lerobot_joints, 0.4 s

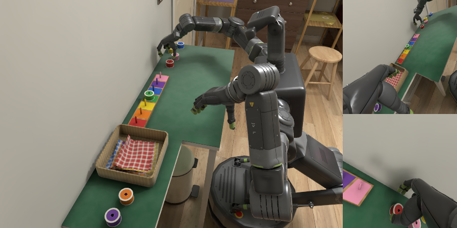R joints 116 59 -85 99 71 -78 47, 603 -318 910, 0 0 -100, 99 -13 0, 61, tips 15 9 125, 24 85 125, 6 85 125, -10 41 66, -21 40 59. L joints 127 84 -43 118 123 -110 21, 286 335 1083, 0 0 -100, -86 52 0, 96, tips 15 12 123, 21 -106 124, 4 -106 125, -13 -107 122, -28 -104 102. Torso joints 131. Base. Camera 290 914 1598, 17 -73 -67, -97 -23 -1
{"right_j1.pos": 116.1, "right_j2.pos": 59.5, "right_j3.pos": -85.4, "right_j4.pos": 98.5, "right_j5.pos": 71.3, "right_j6.pos": -77.9, "right_j7.pos": 47.3, "right_grip.pos": 64, "right_thumb_x.pos": 15.2, "right_thumb_y.pos": 8.7, "right_thumb_z.pos": 124.5, "right_index_x.pos": 23.8, "right_index_y.pos": 85.0, "right_index_z.pos": 125.4, "right_middle_x.pos": 6.3, "right_middle_y.pos": 85.0, "right_middle_z.pos": 125.4, "right_ring_x.pos": -9.7, "right_ring_y.pos": 40.6, "right_ring_z.pos": 66.1, "right_little_x.pos": -21.1, "right_little_y.pos": 39.5, "right_little_z.pos": 59.1, "left_j1.pos": 126.9, "left_j2.pos": 83.7, "left_j3.pos": -43.0, "left_j4.pos": 118.2, "left_j5.pos": 123.3, "left_j6.pos": -110.0, "left_j7.pos": 20.5, "left_grip.pos": 100, "left_thumb_x.pos": 15.1, "left_thumb_y.pos": 12.0, "left_thumb_z.pos": 123.1, "left_index_x.pos": 21.1, "left_index_y.pos": -105.7, "left_index_z.pos": 124.2, "left_middle_x.pos": 4.0, "left_middle_y.pos": -106.2, "left_middle_z.pos": 125.3, "left_ring_x.pos": -12.5, "left_ring_y.pos": -106.9, "left_ring_z.pos": 121.5, "left_little_x.pos": -28.1, "left_little_y.pos": -104.4, "left_little_z.pos": 102.2, "t1.pos": 130.6, "forward.pos": 0.0, "left.pos": 0.0, "turn_left.pos": 0.0}

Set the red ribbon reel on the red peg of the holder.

{"right_j1.pos": 113.3, "right_j2.pos": 65.0, "right_j3.pos": -89.0, "right_j4.pos": 98.8, "right_j5.pos": 70.0, "right_j6.pos": -70.8, "right_j7.pos": 44.5, "right_grip.pos": 64, "right_thumb_x.pos": 15.3, "right_thumb_y.pos": 8.1, "right_thumb_z.pos": 124.5, "right_index_x.pos": 23.8, "right_index_y.pos": 85.2, "right_index_z.pos": 125.4, "right_middle_x.pos": 6.2, "right_middle_y.pos": 84.7, "right_middle_z.pos": 125.5, "right_ring_x.pos": -9.8, "right_ring_y.pos": 40.8, "right_ring_z.pos": 65.9, "right_little_x.pos": -21.7, "right_little_y.pos": 39.6, "right_little_z.pos": 58.5, "left_j1.pos": 127.1, "left_j2.pos": 83.4, "left_j3.pos": -42.9, "left_j4.pos": 118.0, "left_j5.pos": 123.3, "left_j6.pos": -110.3, "left_j7.pos": 20.7, "left_grip.pos": 100, "left_thumb_x.pos": 15.1, "left_thumb_y.pos": 12.0, "left_thumb_z.pos": 123.1, "left_index_x.pos": 21.1, "left_index_y.pos": -105.7, "left_index_z.pos": 124.2, "left_middle_x.pos": 4.0, "left_middle_y.pos": -106.2, "left_middle_z.pos": 125.3, "left_ring_x.pos": -12.5, "left_ring_y.pos": -106.9, "left_ring_z.pos": 121.5, "left_little_x.pos": -28.1, "left_little_y.pos": -104.4, "left_little_z.pos": 102.2, "t1.pos": 129.7, "forward.pos": 0.0, "left.pos": 0.0, "turn_left.pos": 0.0}
